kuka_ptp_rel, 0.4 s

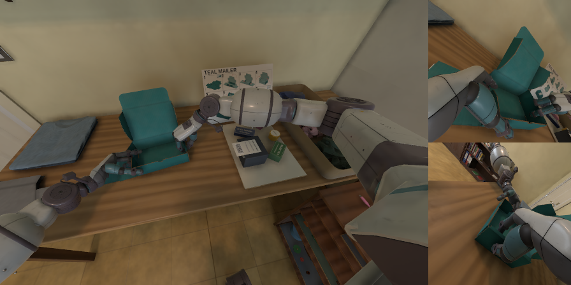R joints 92 51 -76 106 94 -48 -48, 682 -89 49, 17 10 -98, 2 99 11, 0, tips 29 46 151, 39 69 154, 9 55 79. L joints 66 60 -64 106 128 -12 14, 682 126 53, -7 -95 -30, -99 3 13, 75, tips 21 7 153, 21 -123 155, 8 -54 93. Torso joints 403. Base. Camera 218 -32 591, 59 -27 -76, -42 -91 0

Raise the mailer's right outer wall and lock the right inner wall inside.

R: PTP_REL {A1 -1.18, A2 1.47, A3 0.35, A4 1.70, A5 -1.70, A6 3.00, A7 3.36}
R: SET_thumb({thumb_x 2.3, thumb_y 0.0, thumb_z -0.7})
R: SET_index({index_x 0.5, index_y -1.5, index_z -1.0})
L: PTP_REL {A1 -0.07, A2 -0.07, A3 0.11, A4 -0.13, A5 0.07, A6 -0.11, A7 -0.08}
L: GRIP(75.5)
